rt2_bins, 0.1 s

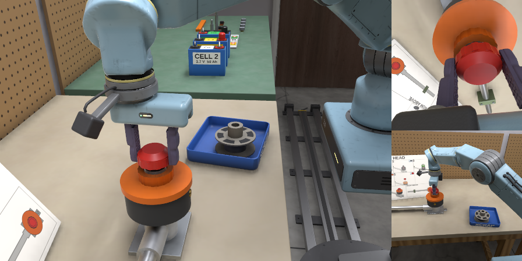R 539 468 149, -1 1 -100, -100 9 1, 45. Camera 382 917 426, 14 -87 -46, -99 -14 -3

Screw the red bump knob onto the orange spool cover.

0 126 125 128 128 129 85 129
